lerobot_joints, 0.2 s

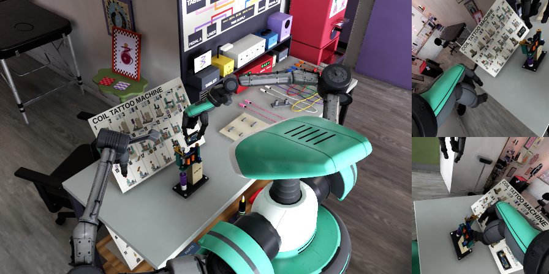R joints -33 121 47 112 133 -41 -6, 465 -124 1132, -8 27 -96, 72 68 13, 14, tips 15 27 125, 15 67 126, 7 44 74, -10 40 66, -22 39 60. L joints 111 61 -77 113 91 -79 28, 469 163 1185, 0 0 -100, -89 46 0, 11, tips 15 -28 124, 15 -65 126, 7 -44 74, -10 -40 66, -21 -39 59. Torso joints 277. Base. Camera -223 566 1950, 51 -56 -65, -74 -67 0
{"right_j1.pos": -33.0, "right_j2.pos": 120.8, "right_j3.pos": 47.3, "right_j4.pos": 112.3, "right_j5.pos": 132.5, "right_j6.pos": -41.4, "right_j7.pos": -5.9, "right_grip.pos": 14, "right_thumb_x.pos": 14.9, "right_thumb_y.pos": 26.6, "right_thumb_z.pos": 124.7, "right_index_x.pos": 15.0, "right_index_y.pos": 66.6, "right_index_z.pos": 125.7, "right_middle_x.pos": 6.7, "right_middle_y.pos": 44.0, "right_middle_z.pos": 74.1, "right_ring_x.pos": -9.7, "right_ring_y.pos": 40.4, "right_ring_z.pos": 65.9, "right_little_x.pos": -21.6, "right_little_y.pos": 38.9, "right_little_z.pos": 59.7, "left_j1.pos": 111.3, "left_j2.pos": 61.0, "left_j3.pos": -76.5, "left_j4.pos": 113.3, "left_j5.pos": 91.5, "left_j6.pos": -78.7, "left_j7.pos": 27.8, "left_grip.pos": 11, "left_thumb_x.pos": 15.0, "left_thumb_y.pos": -28.4, "left_thumb_z.pos": 124.3, "left_index_x.pos": 15.1, "left_index_y.pos": -65.0, "left_index_z.pos": 125.7, "left_middle_x.pos": 6.6, "left_middle_y.pos": -43.8, "left_middle_z.pos": 74.3, "left_ring_x.pos": -10.0, "left_ring_y.pos": -39.7, "left_ring_z.pos": 65.8, "left_little_x.pos": -21.1, "left_little_y.pos": -39.1, "left_little_z.pos": 59.5, "t1.pos": 277.1, "forward.pos": 0.0, "left.pos": 0.0, "turn_left.pos": 0.0}

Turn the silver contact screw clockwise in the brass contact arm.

{"right_j1.pos": -28.6, "right_j2.pos": 119.5, "right_j3.pos": 42.5, "right_j4.pos": 115.0, "right_j5.pos": 128.2, "right_j6.pos": -38.9, "right_j7.pos": 4.2, "right_grip.pos": 14, "right_thumb_x.pos": 15.1, "right_thumb_y.pos": 26.5, "right_thumb_z.pos": 124.7, "right_index_x.pos": 14.9, "right_index_y.pos": 66.9, "right_index_z.pos": 125.7, "right_middle_x.pos": 6.6, "right_middle_y.pos": 43.9, "right_middle_z.pos": 74.1, "right_ring_x.pos": -9.7, "right_ring_y.pos": 39.8, "right_ring_z.pos": 65.5, "right_little_x.pos": -21.4, "right_little_y.pos": 38.8, "right_little_z.pos": 59.7, "left_j1.pos": 109.8, "left_j2.pos": 55.4, "left_j3.pos": -76.9, "left_j4.pos": 112.2, "left_j5.pos": 93.0, "left_j6.pos": -74.9, "left_j7.pos": 23.8, "left_grip.pos": 12, "left_thumb_x.pos": 15.2, "left_thumb_y.pos": -28.4, "left_thumb_z.pos": 124.3, "left_index_x.pos": 15.0, "left_index_y.pos": -65.2, "left_index_z.pos": 125.7, "left_middle_x.pos": 5.7, "left_middle_y.pos": -43.0, "left_middle_z.pos": 74.1, "left_ring_x.pos": -10.0, "left_ring_y.pos": -40.4, "left_ring_z.pos": 66.1, "left_little_x.pos": -20.8, "left_little_y.pos": -39.1, "left_little_z.pos": 59.6, "t1.pos": 278.2, "forward.pos": 0.1, "left.pos": 0.0, "turn_left.pos": 0.0}
